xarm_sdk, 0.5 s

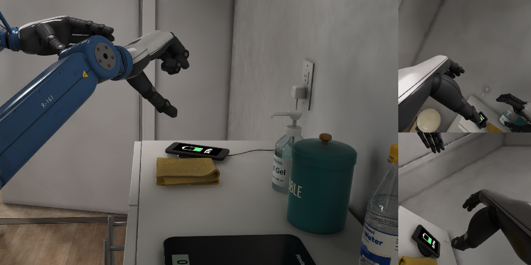R 710 173 187, 64 44 -63, 17 72 67, 108, tips 22 2 177, 34 131 178, 9 132 178, -14 57 94, -30 55 85. L 488 420 252, 80 -54 -24, -60 -74 -30, 136, tips 21 15 175, 30 -148 177, 6 -149 178, -18 -150 173, -40 -147 146. Camera 651 -853 386, 11 95 -29, 99 -10 3
right.set_servo_cartesian([710.2, 172.8, 186.7, 133.2, 23.1, 144.3])
right.set_gripper_position(676)
right.move_thumb(21.5, 1.6, 176.7)
right.move_index(33.6, 131.2, 177.9)
right.move_middle(9.2, 131.5, 178.0)
right.move_ring(-13.8, 57.3, 94.1)
right.move_little(-30.0, 55.3, 84.7)
left.set_servo_cartesian([488.0, 419.8, 252.5, -128.7, -67.0, -87.6])
left.set_gripper_position(850)
left.move_thumb(21.3, 15.4, 175.3)
left.move_index(29.9, -148.4, 177.0)
left.move_middle(5.7, -149.0, 177.9)
left.move_ring(-17.8, -149.9, 172.6)
left.move_little(-39.9, -147.0, 145.9)

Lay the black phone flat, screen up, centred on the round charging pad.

right.set_servo_cartesian([711.8, 174.1, 185.2, 133.3, 23.3, 144.4])
right.move_thumb(21.4, 2.0, 177.0)
right.move_middle(9.1, 131.8, 178.1)
right.move_ring(-13.8, 57.3, 94.3)
right.move_little(-30.4, 55.4, 85.0)
left.set_servo_cartesian([488.9, 420.2, 251.7, -128.6, -67.0, -87.7])
